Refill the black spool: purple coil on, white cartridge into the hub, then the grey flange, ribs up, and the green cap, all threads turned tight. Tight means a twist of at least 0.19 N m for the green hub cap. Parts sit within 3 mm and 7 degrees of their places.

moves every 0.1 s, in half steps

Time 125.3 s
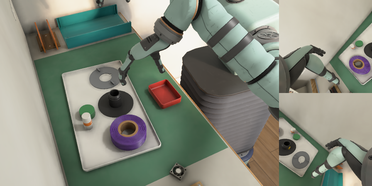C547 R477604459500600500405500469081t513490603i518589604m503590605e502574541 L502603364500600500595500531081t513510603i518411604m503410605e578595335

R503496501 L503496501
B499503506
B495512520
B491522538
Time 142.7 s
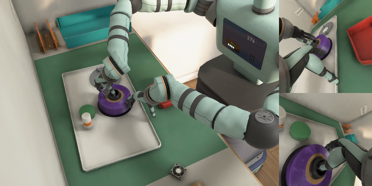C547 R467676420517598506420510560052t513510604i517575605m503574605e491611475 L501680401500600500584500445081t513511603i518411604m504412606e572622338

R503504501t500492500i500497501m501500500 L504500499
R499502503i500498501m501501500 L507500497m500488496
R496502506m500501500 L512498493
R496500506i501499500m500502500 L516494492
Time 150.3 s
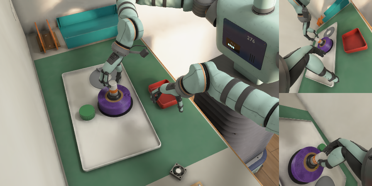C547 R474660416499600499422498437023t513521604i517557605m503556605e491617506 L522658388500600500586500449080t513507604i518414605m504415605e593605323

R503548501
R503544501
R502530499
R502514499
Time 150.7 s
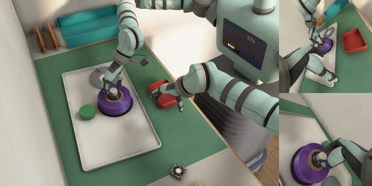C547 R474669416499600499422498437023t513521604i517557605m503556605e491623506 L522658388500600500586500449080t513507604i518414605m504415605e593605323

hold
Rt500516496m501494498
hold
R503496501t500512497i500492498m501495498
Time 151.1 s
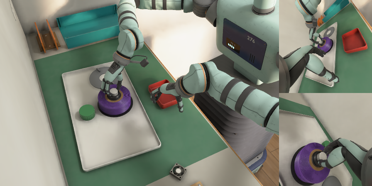C547 R474670416499600499422498437023t512520604i517557605m504556605e491623506 L522658388500600500586500449080t513507604i518414605m504415605e593605323

Rt500504499i500497499m500498499
R503498501t501500500i500501500m499500500
Rt501499500i500502500m499501500
R502494499t500499500i500502500m500502500
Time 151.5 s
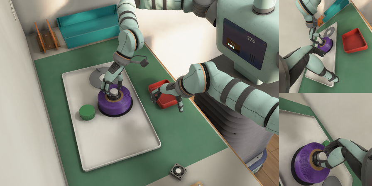C547 R474670416499600499422498437027t513518604i518559605m503557605e491623506 L522658388500600500586500449080t513507604i518414605m504415605e593605323

R502474499t500498500i500502500m500503500
R501456504i500502500
R501460519t500499500i500502500m500503500
R497472537t500501500i499500500m500501500
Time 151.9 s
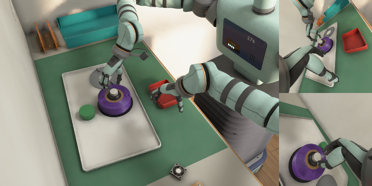C547 R474663418498600499422498437031t513517604i518561605m503561605e491619508 L522658388500600500586500449080t513507604i518414605m504415605e593605323

R490480564i500499500
R487488584501498497500t500503500i500498500m501497500
R488518583t500507499i500496499m501497499
R490550570502498499500t500502500i500499500m500498500
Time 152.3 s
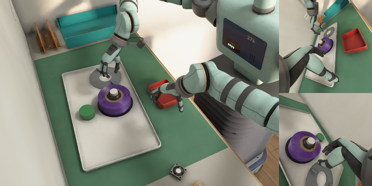C547 R471665435499600499423499437024t513522604i517558605m504558605e497616523 L522658388500600500586500449080t513507604i518414605m504415605e593605323

R491562550t500504500i500498500m500498500
R496558534502498499500t501511498i500493499m500496499
R498542522t500501500i500499500m500499500
R501526515t500508498i500495499m500496499
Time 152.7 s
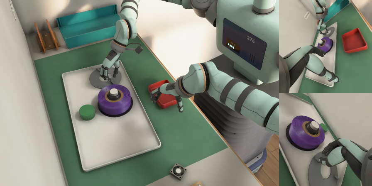C547 R470677442500600500424500436016t513527603i517554605m504556605e500618530 L522658388500600500586500449080t513507604i518414605m504415605e593605323

R503512507t499494501i500503501m500501501
hold
hold
hold
hold
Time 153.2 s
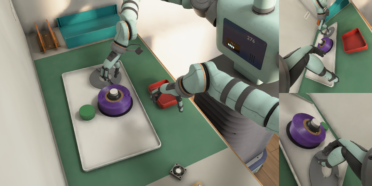C547 R470678443500600500424500436022t513522604i517557605m503557605e501619530 L522658388500600500586500449080t513507604i518414605m504415605e593605323

hold
R502510499
R502524499
R502526499
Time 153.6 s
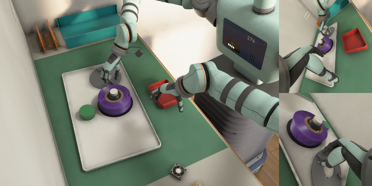C547 R470682443500600500423500436022t512522604i517557605m503557605e500621530 L522658388500600500586500449080t513507604i518414605m504415605e593605323

R502520499t500503500i500497500m500497500
R504510499t500505500i500495500m500494500
Ri500495500
Rt500504500i500494500m500494500
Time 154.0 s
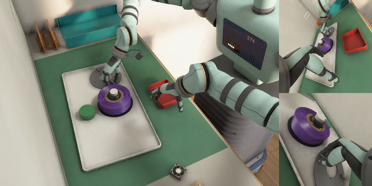C547 R470684442500600500423500436013t513526604i517552605m504551606e500623529 L522658388500600500586500449080t513507604i518414605m504415605e593605323

Rt500504500i500494500m500494500
Rt500504500i500494500m500494500
Rt500504500i500494499m500494499
Rt500504500i500494499m500495499
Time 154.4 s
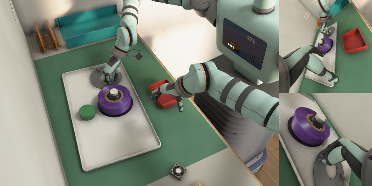C547 R470684442500600500424500436004t513529605i518545605m503545606e500623529 L522658388500600500586500449080t513507604i518414605m504415605e593605323

Rt501506498i500496498m500498498
Rt502518493i499490496m500495497
Rt504528486i499484491m501492495
Rt504528485i499482490m501490494
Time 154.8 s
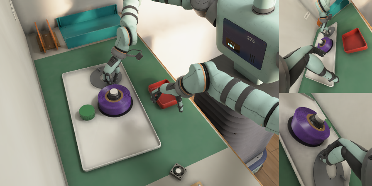C547 R470684442500600500424500436000t513532604i517544605m504545605e500623529 L522658388500600500586500449080t513507604i518414605m504415605e593605323

R503494501i499481490m501489495
R505480502500494500500t503527486m500489495
R508462504500486500500
R510444509500476500500m499489494
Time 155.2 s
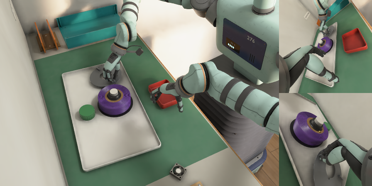C547 R471679443500600500429500430000t513532604i518544605m504545606e501620531 L522658388500600500586500449080t513507604i518414605m504415605e593605323

R513432512500466500500
R516426509500458500500
R518426504500454500500
R523434493500450500500
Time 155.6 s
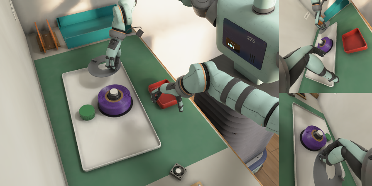C547 R474664445499600500454500411000t513532604i518544605m503544605e505611535 L522658388500600500586500449080t513507604i518414605m504415605e593605323

R528446479500448500500
R530464465499450498500e479502474
R531480456499454498500
R529492453500456500500
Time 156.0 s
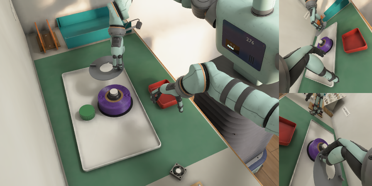C547 R480658437500600500490500401000t513532604i518544605m503544605e502610531 L522658388500600500586500449080t513507604i518414605m504415605e593606323

R527496453501458502500
R529504453500460500500
R527506453500462500500
R522508456500466500500
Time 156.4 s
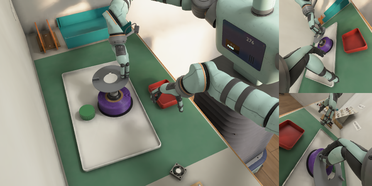C547 R485659426500600500520500402000t513532604i518544605m503544605e496616521 L522658388500600500586500449080t513507604i518414605m504415605e593605323

R516510462498472501500
R512508474498478501500
R510504486500486500500
R506500493
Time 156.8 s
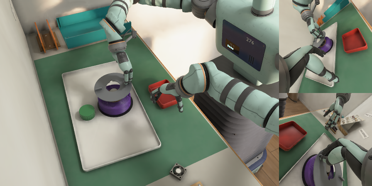C547 R487662421500600500534500406000t513532604i518544605m503544605e493620514 L522658388500600500586500449080t513507604i518414605m504415605e593605323

hold
hold
R504510499495498504500
R504526499490496508500
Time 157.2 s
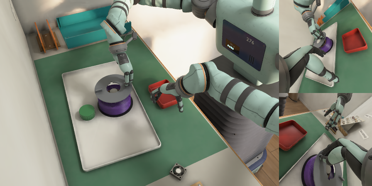C547 R487664420498600498535498406000t513532604i518544605m503544605e493621514 L522658388500600500586500449080t513507604i518414605m504415605e593605323

R504532499490496508500
R504530500494496507500
R503526501
R502520499
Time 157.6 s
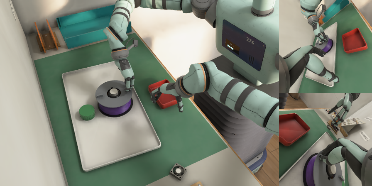C547 R487671420495600494537496407000t513532604i518544605m503544605e493626515 L522658388500600500586500449080t513507604i518414605m504415605e593605323

R502514499
R503510501
R504504500
hold
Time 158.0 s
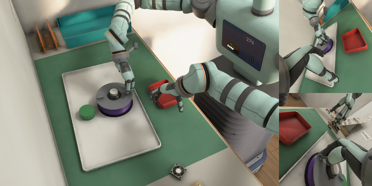C547 R488673420495600494537496407000t513532604i518544605m503544605e493627515 L522658388500600500586500449080t513507604i518414605m504415605e593605323

hold
R500498500
hold
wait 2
R500496500t501514495i499490496m501494497
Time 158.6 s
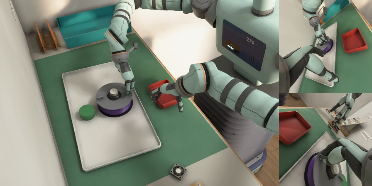C547 R488673420495600494537496407000t513532604i518544605m503544605e493627515 L522658388500600500586500449080t513507604i518414605m504415605e593605323

Rt500501500i500499500m500499500
Rt500499500i500501500m500501500
R503496501t500499500i500501500m500502500
Rt500499499i500502499m500502499
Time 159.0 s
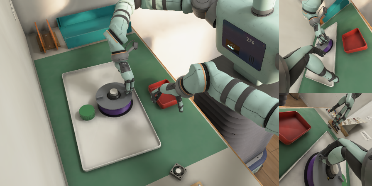C547 R487673420495600494537496407004t513529604i518546605m503546606e493627515 L522658388500600500586500449080t513507604i518414605m504415605e593605323

Rt500498499i500502499m500503499
R503488501t500494500i500507500m500508500
R503478501m500507500
R502468499t500498500
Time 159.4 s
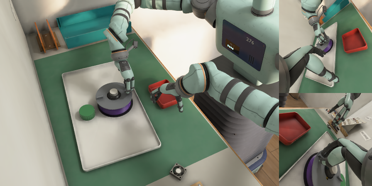C547 R487671420495600494537496407015t513525604i518552605m503553605e493626515 L522658388500600500586500449080t513507604i518414605m504415605e593605323

R501462497500502500500t500498500i500503500m501503500
R489466493500506500500i500502500
R475474486500512500500t500497501i500504500m500503500
R468482482501516497500
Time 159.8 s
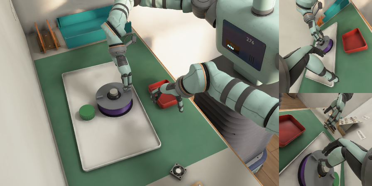C547 R484664419495600494532496405020t513523604i518555605m503556605e493623514 L522658388500600500586500449080t513507604i518414605m504415605e593605323

R463488482501516497500t500497500i500503500m500503500
R463490482502518499500t500497500i500503500m500504500
R468490482500520500500i500502500m500502500
R466492483500520500500t500495500i500504500m500504500
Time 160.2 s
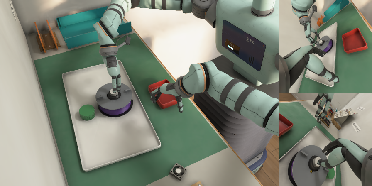C547 R476663415496600496519497402027t513520604i518559605m503560605e491623509 L522658388500600500586500449080t513507604i518414605m504415605e593605323

R463494482502520499500t500497500i500502500m500502500
R460496479502520499500t500495500i500505500m500505500
R458496479500520500500t500498500i500502500m500502500
R460496479500520500500t500494500i500506500m500506500
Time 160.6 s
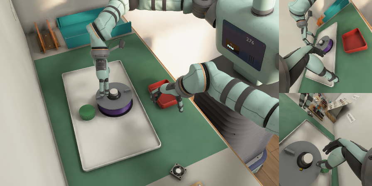C547 R467662410497600497504498400036t513515604i518563605m503564605e490623503 L522658388500600500586500449080t513507604i518414605m504415605e593605323

R460498479500522500500t500498500i500502500m500502500
R460500479500522500500t500494500i500506500m500506500
R463502482502520499500t500498500i500502500m500502500
R468506484502520499500t500493500i500506500m500506500
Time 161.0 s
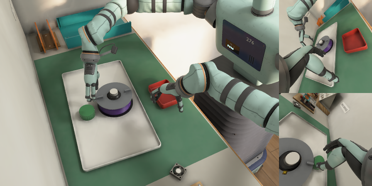C547 R458663406498600499488499401045t513511605i518568605m503569605e489623496 L522658388500600500586500449080t513507604i518414605m504415605e593605323

R473510485500520500500t500498500i500502500m500501500
R476514488500520500500t500493500i500506500m500506500
R479520489500520500500t500498500i500502500m500502500
R484526491500520500500t500493500i500507500m500507500e501506480
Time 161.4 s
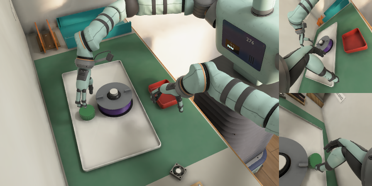C547 R451667403499600500473499404056t512505605i518573605m503573605e489624492 L522658388500600500586500449080t513507604i518414605m504415605e593605323

R487532494500520500500t500498500i500502500m500502500e500506483
R495528498500516500500t500495500i500505500m500505500
R500522500500512500500
R500510500500506500500
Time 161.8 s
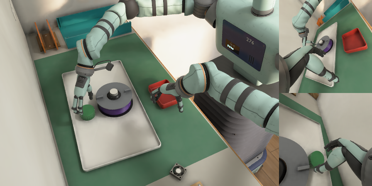C547 R449674402500600500461500408065t512500605i518579606m503578605e489625490 L522658388500600500586500449080t513507604i518414605m504415605e593605323

hold
hold
hold
R503512501
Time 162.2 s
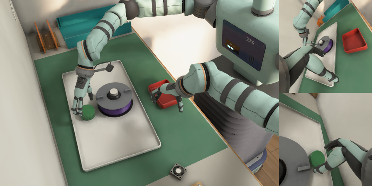C547 R449674402500600500461500408067t512499605i518579605m503579605e489625490 L522658388500600500586500449080t513507604i518414605m504415605e593605323

R503526503500502500500t500502500i500498500m500497500
R503528503t500508500i500492500m500492500
R504524500t500511500i500489500m500489500
R504512500500500500500t501507500i499496500m500498500
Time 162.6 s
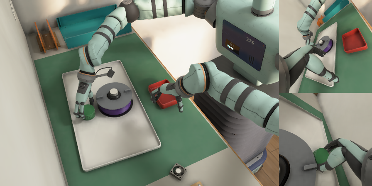C547 R449681402500600500460500408053t512506605i518571605m503571605e489628490 L522658388500600500586500449080t513507604i518414605m504415605e593605323

R503502501t501518498i499490499m501495499
Rt502529495i499483498m501491498
Rt502530494i500480497m500489498
Rt502531493i500477497m500486498
Ri499477496
Ri499479497m501487498
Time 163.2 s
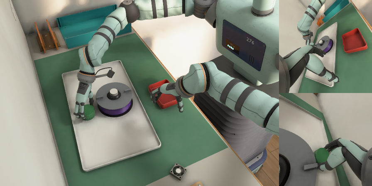C547 R449681402500600500460500408049t513509605i518570605m503571605e489629490 L522658388500600500586500449080t513507604i518414605m504415605e593605323

R503494501500498500500t502528494i499482497m501489498
R503480501500490500500t501525495i499484497m500490498
R503460501500480500500t501522497i499486499m500491499
R504436500500464500500t501519498i499488499m500492499
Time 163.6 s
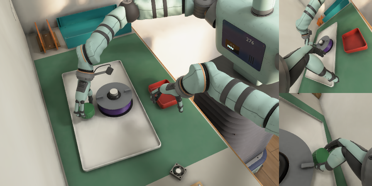C547 R449677402500600500467500405049t512508605i518570605m503570605e489628490 L522658388500600500586500449080t513507604i518414605m504415605e593605323

R505420502500450500500t501517498i499490499m501493499 L501496504
R511422507500442500500t501516498 L490498512501496504500
R521434511500440500500t501520498i500488499 L478502526503492507500
R537446520500438500500t501523496i500485498m500491498 L462508542506486511500
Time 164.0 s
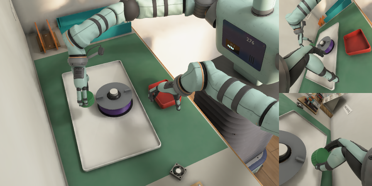C547 R452662403500600500508500400050t513508605i518570605m504571605e489624486 L519658391497600501588503452080t513507604i518414605m504415605e590606325

R552460532500438500500t501526496i499484498 L449516553507482514500
R567482541500438500500t502528495i499483498m500490498 L447528558507480519500
R573500545502440499500t502527495 L449538558508480521500
R568508539502448499500t502526495i499484498 L459540550506482517500
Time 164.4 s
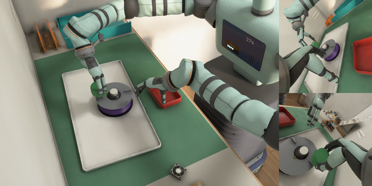C547 R465657411499600499553500415049t512508605i518570605m503570605e489624490 L507664403485599505592516465080t513507604i518414605m504415605e578615332

R557512532502458499500 L468536535503484514500
R543512522502470499500t502525496i499485498 L479526523502490512500
R527510515502480499500t501524496m500491498e500502500 L489516515503494507500
R515504507501490497500t501522497i500486499m500492499 L496508508
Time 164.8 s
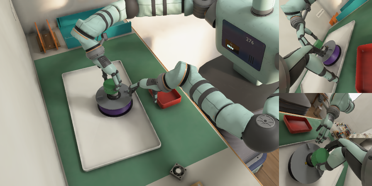C547 R474660416499600499572500430049t513508605i518570605m503570605e489626494 L502671409477597506594523474080t513507604i518414605m504415605e573625337

Rt501521497i500487499 L501502502501498502500
R504498500502500499500i500488499
Rt501520497 L504496499
R503500501
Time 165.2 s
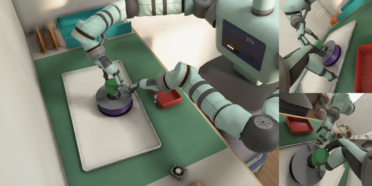C547 R474660416500600500573500431050t513508604i518570606m503571605e489626494 L501671409477597506594524474080t513507604i518414605m504415605e572626337

R504510500 L498504501
R504522500t501522497i499486498 L492512501
R504524499 L494514500
R502520499 L496512501
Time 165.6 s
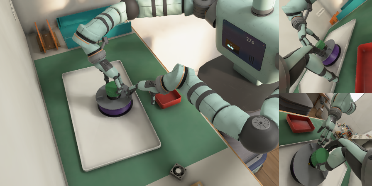C547 R474665416500600500573500431050t513508604i518570605m503571605e489628494 L500674409477597506594524474080t513507604i518414605m504415605e572628338

R503514501 L501512502
R504512500500508500500 L503512501
R504506500501546502500 L504510499
R504502499501588502500 L502512499
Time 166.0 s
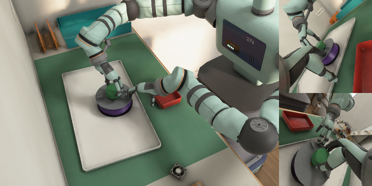C547 R475668416500600500562501421050t512507604i518569605m503570605e490630498 L500676409476597506593525474081t513507604i518414605m504413605e572630338

R502502499500606500500t502525496i499486498m501492498 L502512499
R500502500498610501500t503527495i499485498m501491498
R499502498498610501500
R501502497497610499500t504525496 Li500502500m500503502
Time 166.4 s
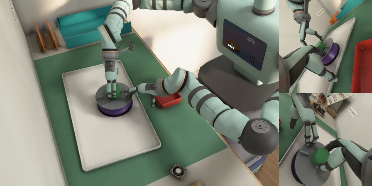C547 R475668416499600501485501401049t511508604i518570605m503571605e492624510 L500677409475596507593526475081t513507604i518413605m504412604e572631338

R501502497499610498500
R501502497500610500500t504523497i499486499m500491499 L500508500i500503500m499504502
R501502497500612500500t504522497i499487499 Lm499504502
R500502500500612500500t504521497 Li500502501m499504502
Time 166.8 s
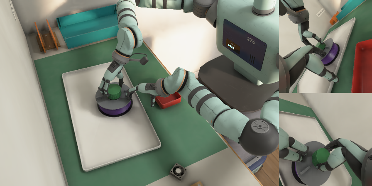C547 R475668416501600500417501445050t511509604i518570605m503571605e490620503 L500677410474596507593527474081t513507604i518414605m503413604e572631338

R500502500501610502500 Lm500505502
R500502500501606502500
R500500500501584502500t503522497i500485499 Lm500505502
R500500500501560502500t503523496i500484498
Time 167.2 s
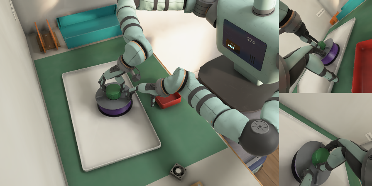C547 R474668416500600499401500516050t512509604i518571605m503571605e489614486 L500676409474596507593527474081t513507604i518415605m504413605e572631338

R502500499502550499500 Lm500506502
R504502499501548497500m501490498e515440439
R506506498501550497500e540376419 Lm500506502
R504504500502556499500t502521497e568356396 Lm500506502e497502503
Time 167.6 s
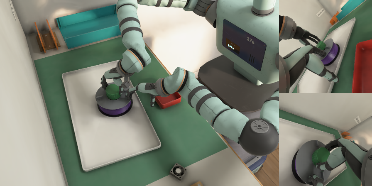C547 R474668415500600500414500550049t513511604i519572605m503573605e493598473 L500676410474596506593527475080t513507604i518415605m503414605e572631338

R501500502500562500500t502519497e579394391
R498500501500562500500t500516498i499485499m500490499e575438404 Le495494504
R498498501498542501500t500507500i499494500m500496500e550470439 Li501500500m500507502
R498498501498518501500t500501500i500501500m500501500 Li500501500
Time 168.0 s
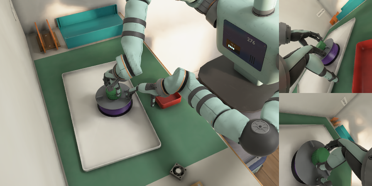C547 R474668416500600500440500580050t513509604i519572605m503572605e507581455 L500676409474596507593527474080t513507604i518415605m504413605e572631338

Rt501500500i500502500m500502500 Lm499508502
R500498500500498500500t500499500i500502500m500502500 Li499500500
R500498500500462500500t500499500i500503500m500502500
R501498502500418500500t500496500i500505500m500504500 Lm500508501
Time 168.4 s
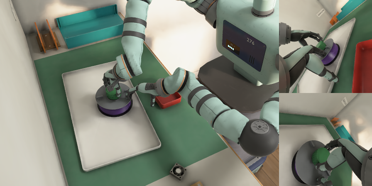C547 R474668415500600500432500574055t513507604i519575605m503575605e507580456 L500676409474596507593527474080t513507604i517414605m503413606e572631338

R501498502500396500500t500492500i499505500m500506500
R503498501500392500500i499502500m500503500
R503498501500392500500t499496500i499499500m500500501 Li501500500m500509501
R503498501497392499500t499500500m500498500
